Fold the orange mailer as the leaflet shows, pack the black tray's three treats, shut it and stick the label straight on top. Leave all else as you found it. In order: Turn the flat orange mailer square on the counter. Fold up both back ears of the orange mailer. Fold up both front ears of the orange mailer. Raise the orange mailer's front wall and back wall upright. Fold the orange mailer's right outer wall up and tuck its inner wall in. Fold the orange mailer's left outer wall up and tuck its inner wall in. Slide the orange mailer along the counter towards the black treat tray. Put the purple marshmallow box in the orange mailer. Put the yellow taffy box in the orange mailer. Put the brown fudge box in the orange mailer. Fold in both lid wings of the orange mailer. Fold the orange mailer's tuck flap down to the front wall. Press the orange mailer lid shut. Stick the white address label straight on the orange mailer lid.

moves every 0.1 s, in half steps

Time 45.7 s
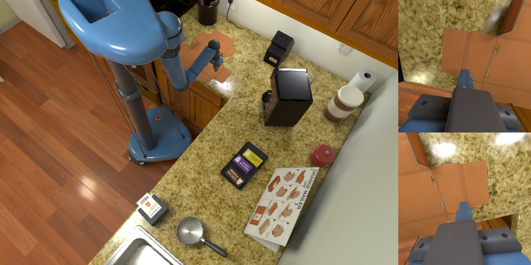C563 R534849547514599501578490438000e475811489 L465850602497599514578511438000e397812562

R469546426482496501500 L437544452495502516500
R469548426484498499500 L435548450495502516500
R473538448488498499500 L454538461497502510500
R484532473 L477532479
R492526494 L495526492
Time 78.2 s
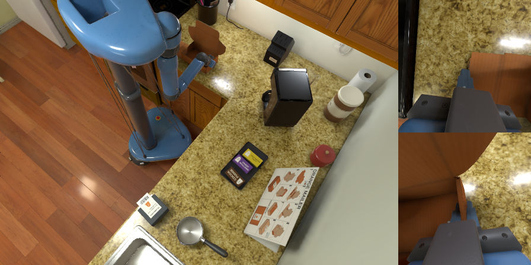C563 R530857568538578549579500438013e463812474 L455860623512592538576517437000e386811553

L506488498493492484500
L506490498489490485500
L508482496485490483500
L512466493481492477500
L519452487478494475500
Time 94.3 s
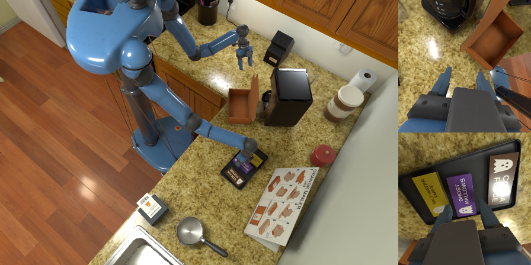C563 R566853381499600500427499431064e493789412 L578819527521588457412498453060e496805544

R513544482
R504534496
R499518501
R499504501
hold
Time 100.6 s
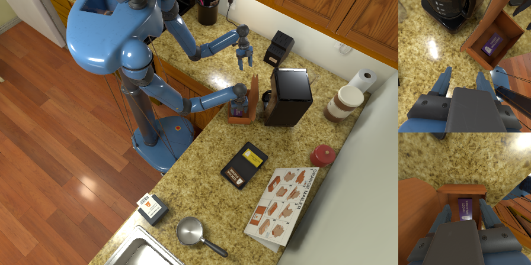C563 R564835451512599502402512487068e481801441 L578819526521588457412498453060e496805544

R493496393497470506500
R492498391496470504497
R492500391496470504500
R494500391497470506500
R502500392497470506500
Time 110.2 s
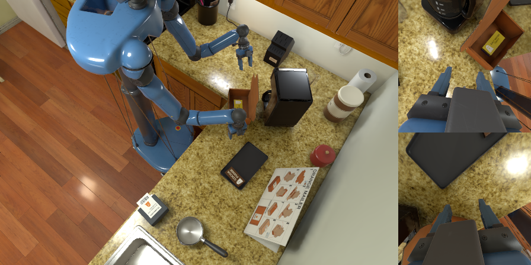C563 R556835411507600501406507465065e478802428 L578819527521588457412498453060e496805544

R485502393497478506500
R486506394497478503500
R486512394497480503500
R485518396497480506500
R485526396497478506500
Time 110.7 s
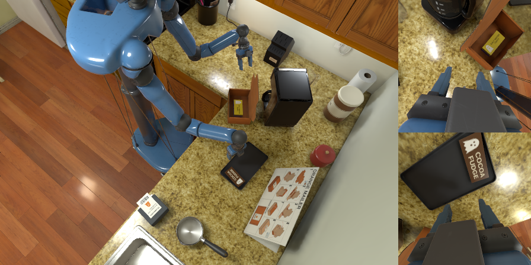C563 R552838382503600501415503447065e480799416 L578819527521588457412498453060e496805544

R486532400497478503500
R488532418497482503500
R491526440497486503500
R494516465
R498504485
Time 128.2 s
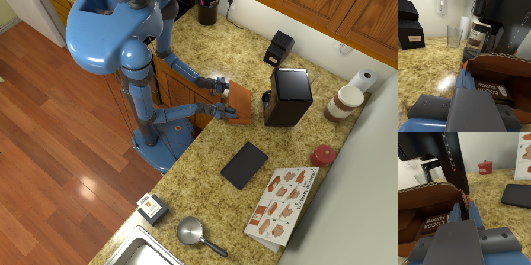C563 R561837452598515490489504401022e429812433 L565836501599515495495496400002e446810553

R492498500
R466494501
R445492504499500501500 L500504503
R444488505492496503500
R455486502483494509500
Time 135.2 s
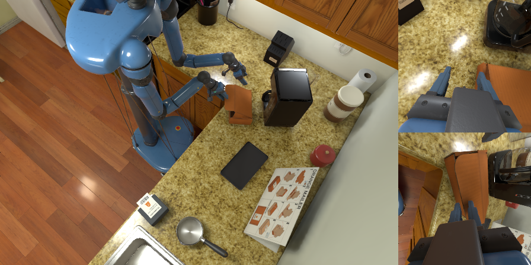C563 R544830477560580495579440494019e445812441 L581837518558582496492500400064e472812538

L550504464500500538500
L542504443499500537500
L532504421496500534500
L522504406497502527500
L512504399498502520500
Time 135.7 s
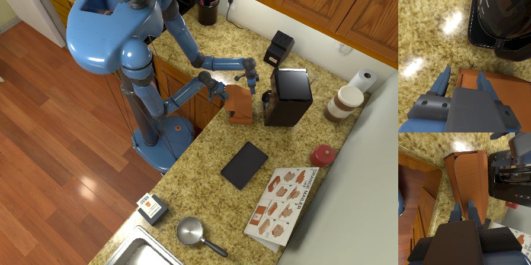C563 R545831477560580495580440494019e445812441 L591839500529596494492496400064e501802528

L504504395498500511500
L500504397499500504500
L502512415500500503500
L509520440
L507530469
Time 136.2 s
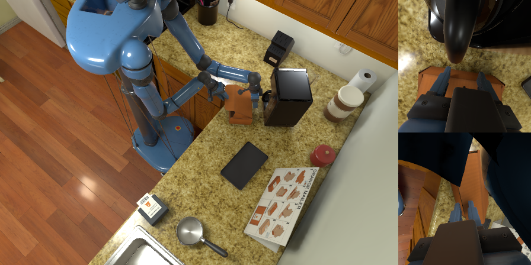C563 R545830476560580495580440494019e445812441 L593843475522597494493496400064e509795516

L501536490
L492524500499502507500
L485508502500502511500
L490500502500500508500
L493500499
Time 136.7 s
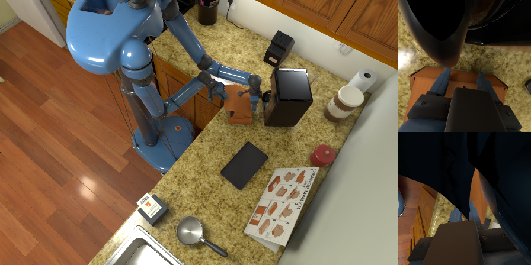C563 R545830477560580495580440494019e445812441 L592847475517598494492495400064e511794515

hold
hold
hold
R499520501502500504500
R497536503500500508500
R503534503
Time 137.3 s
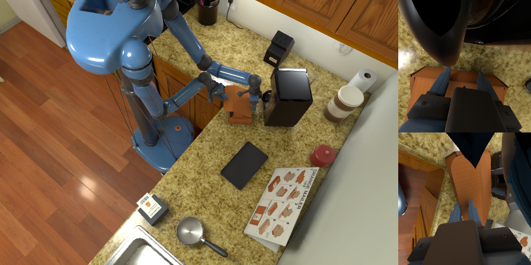C563 R544834477558582495581442494019e445812441 L591847474517598494492495400064e511794515

R514522502
R523510499 L497502500
R530500497
R534496499
R534494499
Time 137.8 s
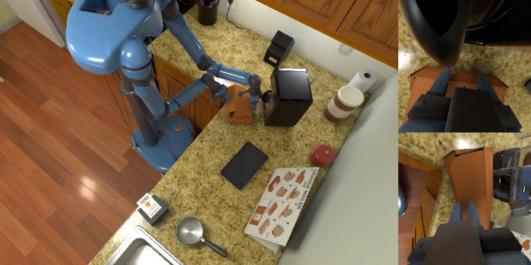C563 R548836477557582495582443494018e448811442 L592847474517598494492495400064e511794515

R532494497
R531494499
R525498499
R517504499
R506516500
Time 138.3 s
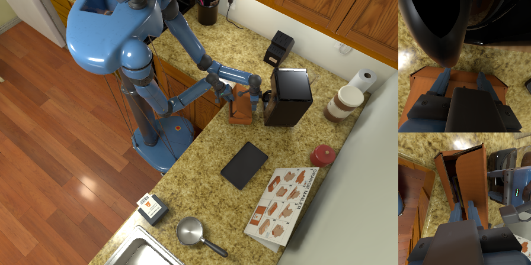C563 R555835476557582495582443494018e453811444 L592847474517598494492495400064e511794515

R496530502
R490538502
R490540502
R490536502
R490530502
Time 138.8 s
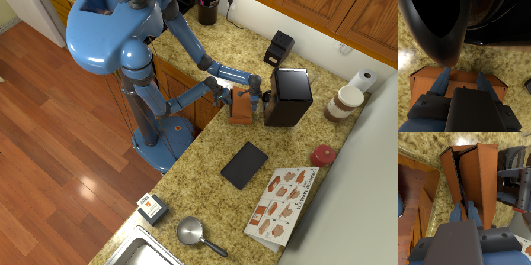C563 R552844476557582495582443494018e449811442 L592847474517598494492495400064e511794515

R479514502
R463496499500500497506 L492496500
R449478469500500489500 L479466502504500501500
R441464440498500479513 L465434503506500500500
R436458425498500473500 L434436504507500501500
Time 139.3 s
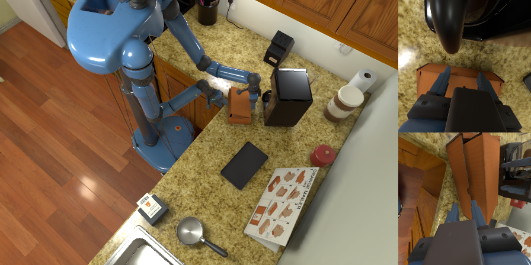C563 R542842470564577495577436494032e435812435 L588840475517599496492497400064e508795515

R441458426498500473500 L407454506507500504500
R463472455499500483500 L396474507504500504500
L400492508502500504500
L428522510502500507500
L459546509502500510500
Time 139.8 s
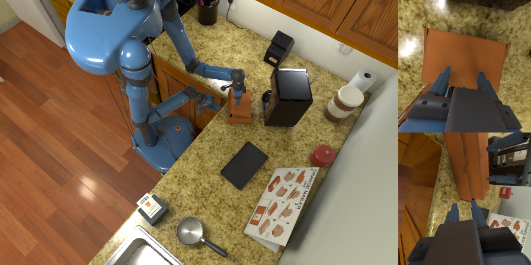C563 R533836460573568495568427495032e421811427 L563835476513599499492500400064e493804519

L482550502500500508500
L490542499500500506500
L496532499
L497524500
L499514501
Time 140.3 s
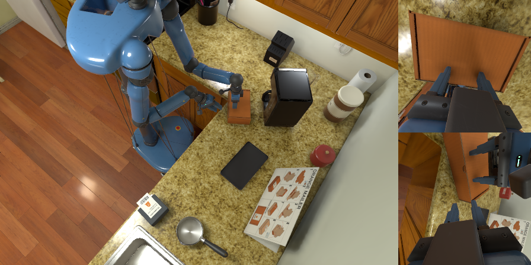C563 R534836460573568494568427495032e421811428 L560845477509600499492500400063e490805521

L499502504500500500472
L498476520500500492500
L497448541499500483500
L497452562499500483500
L496472581499500486500
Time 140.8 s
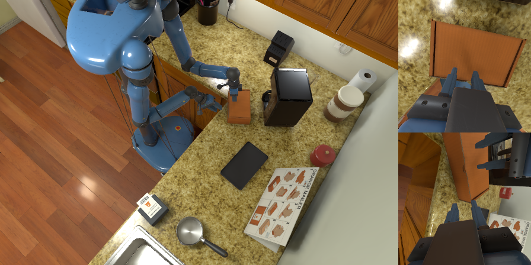C563 R534836460573569495568427495032e421811428 L560838485519598499492500400035e485808526

L496484589500500489500
L499488589501500490500
L500488582500500492500
L500490574500500492500
L499494548501500493500
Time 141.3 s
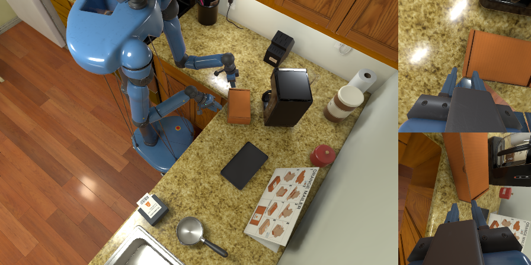C563 R534836460573568494568427495032e421811428 L559834508528596497492500400035e475811535

L499496521
L500498506
hold
hold
hold
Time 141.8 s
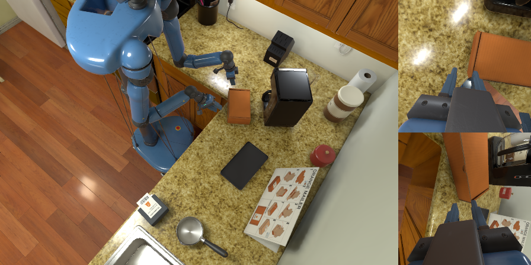C563 R534836460573568494568427495032e421811428 L559834511529596498492501400035e474811536

B499500499
B495500492
B488501478
B480502461
B473502448
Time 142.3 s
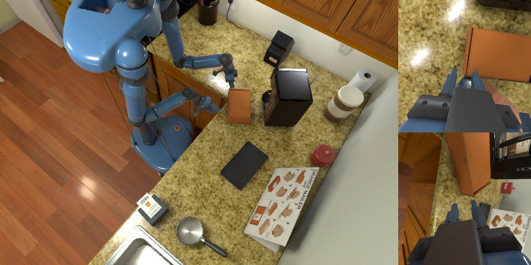C563 R528837455572569490568427490032e412811430 L557835504529596496485500401035e472811535

B467502439
B464503433
B464503432
B466503435
B470503442
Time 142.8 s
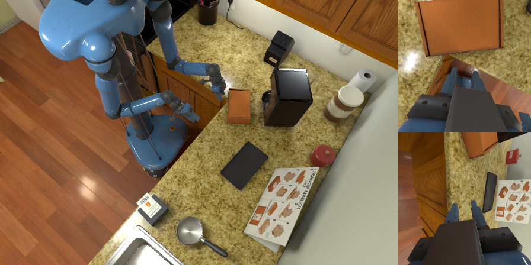C563 R496836439568568472563427474032e379811443 L536834479528596489462501408035e463811530

B476503453
B483501466
B491500482
hold
hold
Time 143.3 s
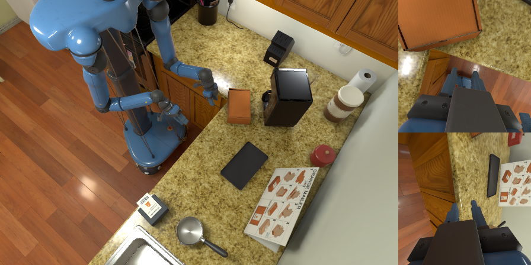C563 R482836435564568465560427467032e367811451 L526834471526596486452501412035e459811529

hold
hold
hold
hold
hold
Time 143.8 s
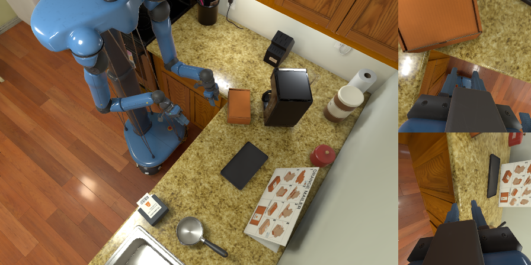C563 R483836435564568465560427467032e367811451 L527834470526596486452501412035e460811528

hold
hold
R476498460499504502500 L526500530500490500500
R449496419501506504500 L550500563500482500500
R438496407501508504500 L557498576500478500500
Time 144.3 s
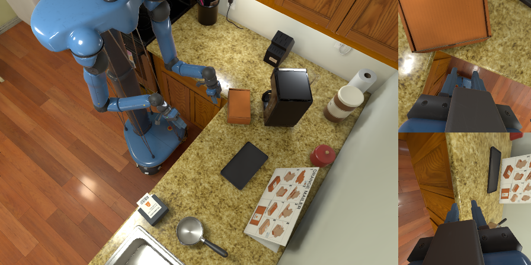C563 R478836426562570464561428466032e363810454 L533834477527596488458500409035e460811529

R438494407501508504500 L557498576500476500500
R440494408501508504500 L559500575500478500500
R441496406503508505500 L559500575500478500500
R443496407503508503500 L560500573500478500500
R443496407504508501500 L558500572501478498500
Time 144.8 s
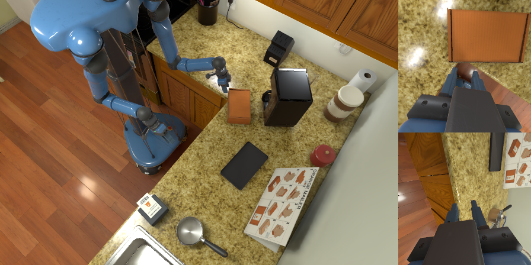C563 R463835403557572462561431461032e363809466 L547834496528596493476499403035e465811531

R441496406506510502500 L557500574503478499500
R440496408506510502500 L553500569502478501500
R440496408504508499500 L533498541500486500500
R441496406503508497500 L510498514
R441496406500510494500
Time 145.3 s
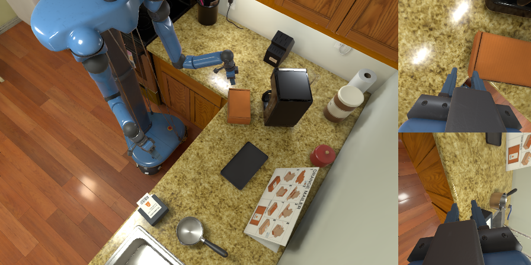C563 R445833375555574461557433452032e377811466 L559834511529596497492500400035e472810532

R439496406495510490500
R439496406489510488500
R441494406484510486500
R441494406481508487500
R442496409480508489500
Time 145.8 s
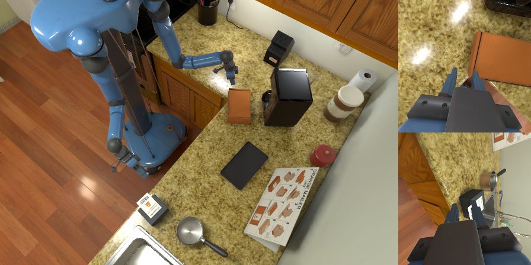C563 R429832349560562449544422456032e384812457 L559834511529596498492500400035e471810532

R449496419484508492500
R459496435487506494500
R475498462491504495500 L500500500
R488500485
R497498497
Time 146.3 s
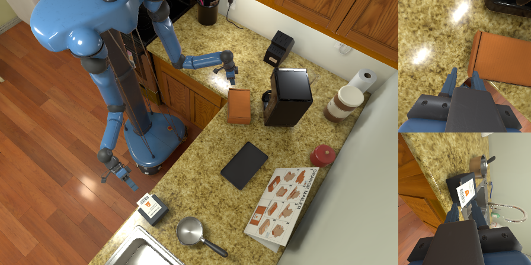C563 R419832335561553441538415463032e384812449 L559834511529596498492500400035e471810532

hold
hold
hold
hold
hold
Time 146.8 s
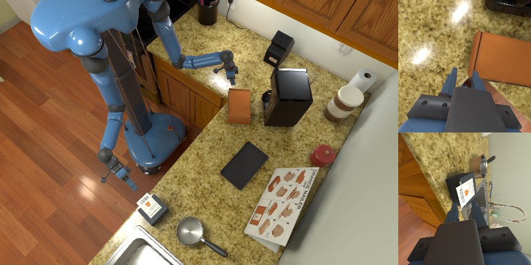C563 R419832335560553441538415463032e384812449 L559834511529596498492500400035e471810532

R510522489492500493500
R519544475484498484500
R520550471481496481500
R518544470483498482500
R517528474489500488500
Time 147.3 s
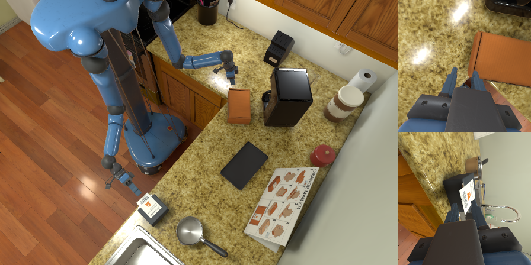C563 R424842329567537436527407474032e384812446 L559834511529596498492500400035e471810532

R520508479495500496500
R521498482
R518494483
R511498491
hold
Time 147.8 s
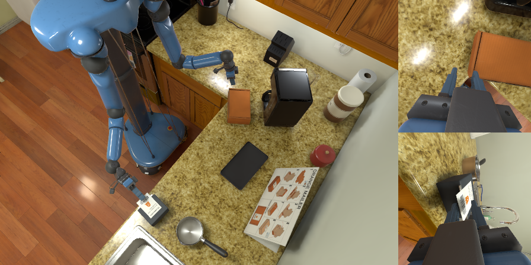C563 R428842324568535436525406476032e385812441 L559834511529596498492500400035e471810532

hold
R498498499498500499468
hold
hold
hold
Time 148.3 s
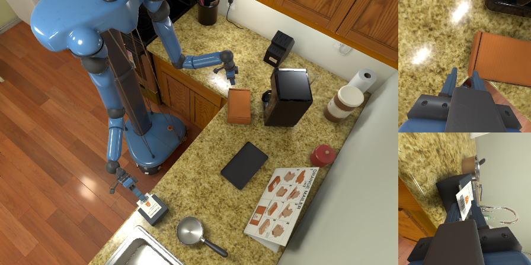C563 R428842324568534435525406477032e385812441 L559834511529596498492500400035e471810532

hold
hold
hold
R499502502502500501500
hold
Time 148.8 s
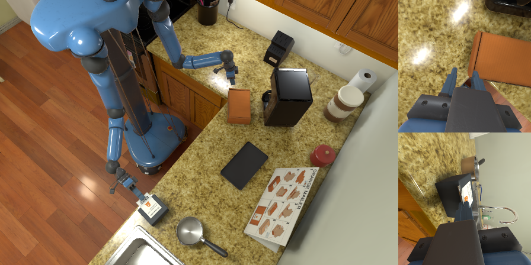C563 R429842324568534435525406477000e385812441 L559834511529596498492500400035e471810532

hold
R499478502
R499452502
R496430505
R494424506
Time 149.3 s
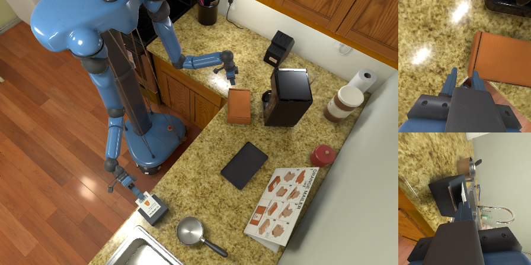C563 R428833324568534435525406476000e385812442 L559834511529596498492500400035e471810532

R494448504
R499478502
R501494498
R501498498
hold
